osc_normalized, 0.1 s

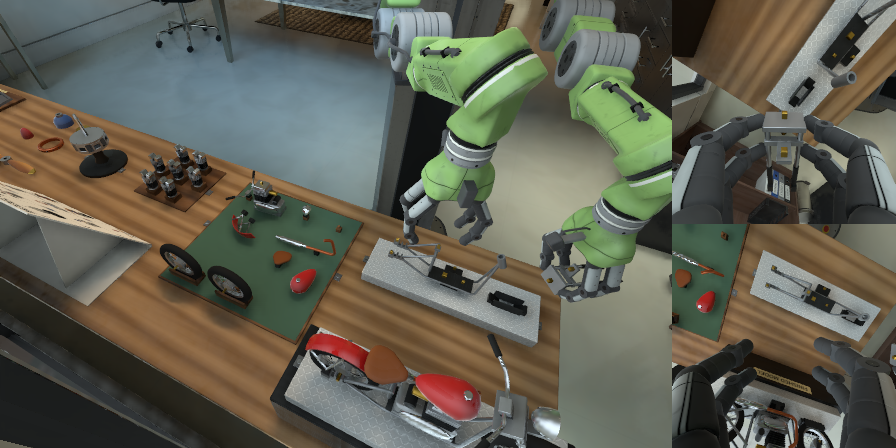R 629 -156 275, 0 -1 -100, 0 100 -1, 66, tips 18 -41 146, 18 41 147, -18 41 147, -18 -41 147. L 668 75 202, -2 7 -100, -98 -17 1, 39, tips 18 27 146, 18 -27 146, -18 -26 146, -18 26 146. Base. Camera 989 -327 689, -66 1 -75, -1 100 2

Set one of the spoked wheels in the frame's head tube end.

[0.002, -0.007, -0.002, 0.000, 0.000, 0.000, -0.04, 0.000, 0.000, 0.000, 0.000, 0.000, 0.000, 0.000, 0.000, 0.000, 0.000, 0.000, 0.000, 0.002, -0.007, -0.001, 0.000, 0.000, 0.000, 0.62, 0.000, 0.000, 0.000, 0.000, 0.000, 0.000, 0.000, 0.000, 0.000, 0.000, 0.000, 0.000, 0.001, -0.003, -0.001]
